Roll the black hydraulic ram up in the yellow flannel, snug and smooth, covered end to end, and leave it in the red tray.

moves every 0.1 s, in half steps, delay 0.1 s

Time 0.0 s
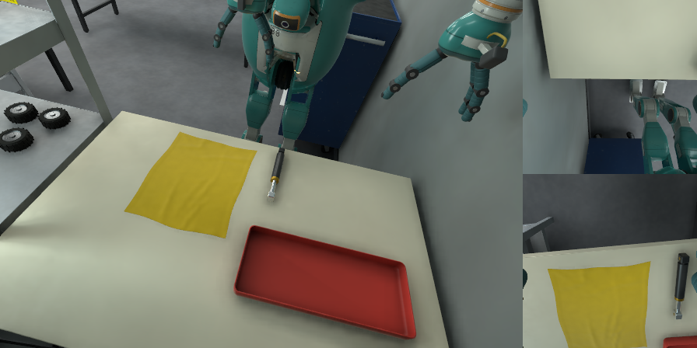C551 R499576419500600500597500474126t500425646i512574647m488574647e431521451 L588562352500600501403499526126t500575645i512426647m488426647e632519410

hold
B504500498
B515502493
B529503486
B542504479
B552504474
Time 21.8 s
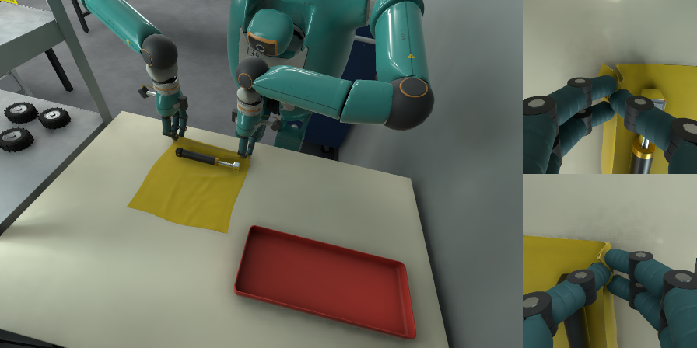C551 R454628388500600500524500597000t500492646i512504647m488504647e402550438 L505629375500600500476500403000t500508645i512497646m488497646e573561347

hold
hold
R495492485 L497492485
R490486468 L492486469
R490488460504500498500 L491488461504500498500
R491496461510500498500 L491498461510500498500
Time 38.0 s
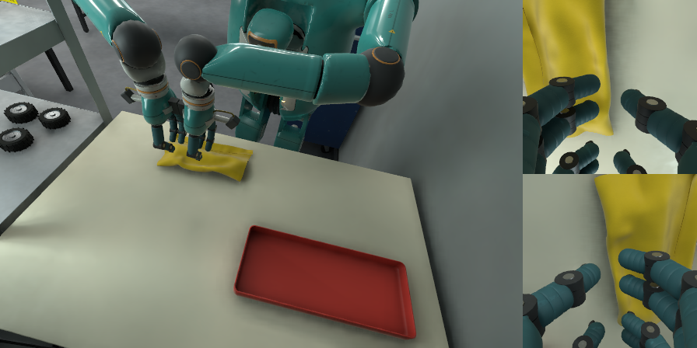C551 R460611361509599505524493597015t500483645i512516646m488516646e414544420 L477612356495600508476507403017t500518645i512484647m488484647e554551350

hold
R492512528497500503500t500498500i500502500m500502500 L527512521498500499500t500502500i500498500m500498500
R484526555496500505500 L554526541494500498500
R483532567498500506500 L566532549494500498500
R484532565498500506500 L563530549494500498500
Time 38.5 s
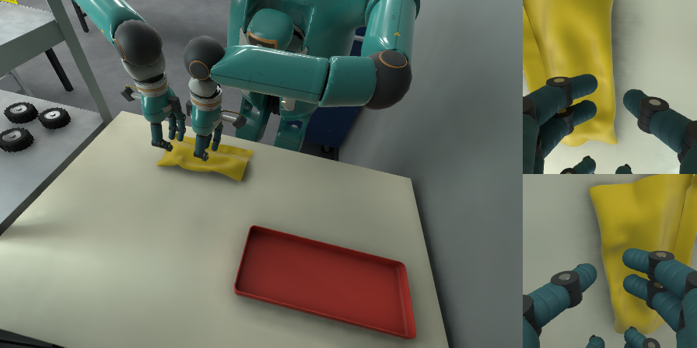C551 R458613366507600503524495597020t500481645i512518646m488518646e410545424 L483614360496600507476505403021t500520645i512482647m488482647e559552348

R484534565498500506500 L563532549495500496500
R484534565498500506500 L563532549495500496500
R482532564498500506500 L563532549495500496500
R483530559499500504500 L559530545495500496500
R490520536499500502500 L535518527
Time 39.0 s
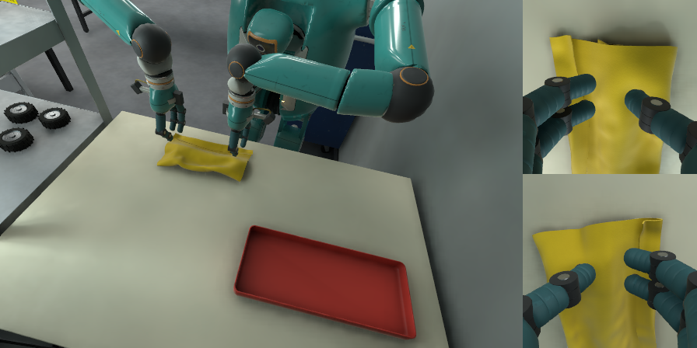C551 R453622384501600500524499597022t500480645i512519646m488519646e402547437 L501623374499600501476501403022t500520645i512481647m488481647e570557347

L512506508
R500500500
L500500500
R502502501t500502500i500498500m500498500 L499502504i500501500m500501500
R508512509t500503499m500498499 L495512515t500496499i500503499m500503499
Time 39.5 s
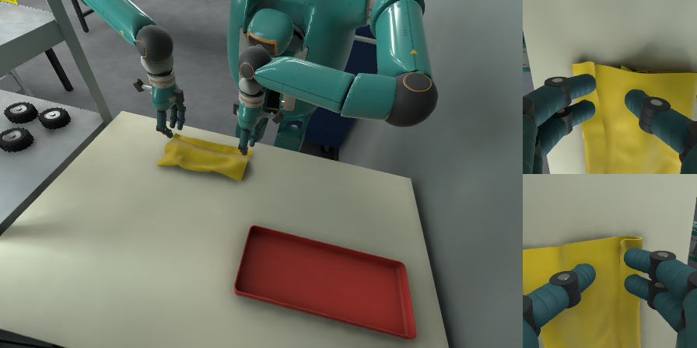C551 R452624388500600500524500597022t500480645i512519646m488519646e400548440 L505625377500600500476500403022t500520645i512481647m488481647e573559347

R514524517t500502500m500498500 L493522523t500498500i500502500m500502500
R513530516t500503499i500498499m500497499 L493528520t500496499i500503499m500503499
R506530508t500498501i500501500m500501501 L495530512t500501500i500499500m500499500
R503526503t500502499i500497499m500498499 L499528504t500500501i500499500m500500501
R500522500t500498501i500501501m500501501 L502524501t500501501m500499501
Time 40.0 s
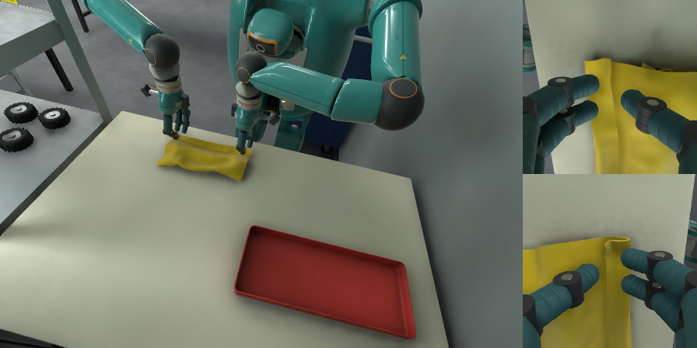C551 R454630391500600500524500597016t500483645i512517646m488516646e401552440 L504631382500600500476500403016t500517645i512484646m488484646e570563348

R500518500t500502500i500499500m500498500 L500518500
R500514500t500505499i500497499m500496499 L500514500
R500508500t500500501i500501500m500501500
Rt500498501 Li500500501
hold
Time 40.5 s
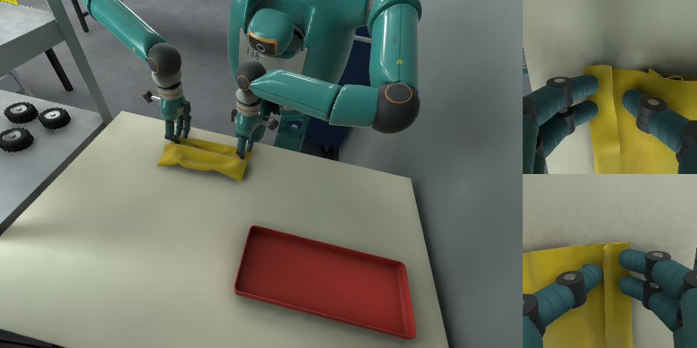C551 R455634391500600500524500597013t500485645i512515645m488515646e401554440 L504635382500600500476500403018t500518646i512483646m488483647e570565349

Rt500503501i500498501m500497501 Lt500494500i500504501m500505500
R499504502m500497501
Rt500504501i500497501m500497501 Lt500494500i500504500m500505500
Rt500505500i500496500m500496500 Lt500494500i500504500m500505500
Rt500505500i500496500m500496500 Lt500495500i500504500m500505500
Rt500505500i500496500m500495500 Lt500495500i500504501m500505500
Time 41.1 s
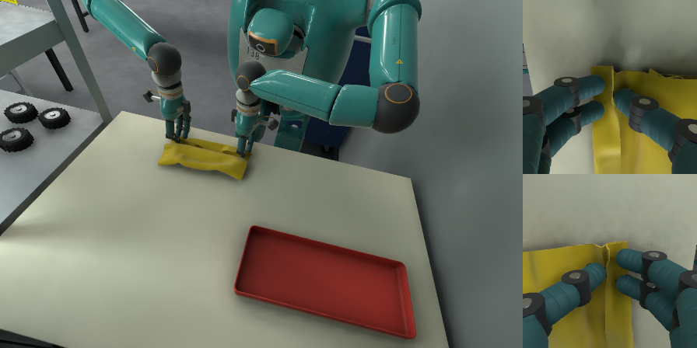C551 R455634391500600500524500597006t500489646i512512646m488512646e401554440 L504635382500600500476500403005t500511646i512489646m488489646e570565349

Rt500505500i500496500m500496500 Lt500495500i500504501m500505500
Rt500505500m500496500 Lt500495500i500504501m500505500
Rt500505500i500496500m500496500 Lt500494500i500505500m500505500
Rt500500499i500496500m500495500 Lt500499499i500506500m500506499
Rt500500499i500495500m500494500 Li500506500m500503499
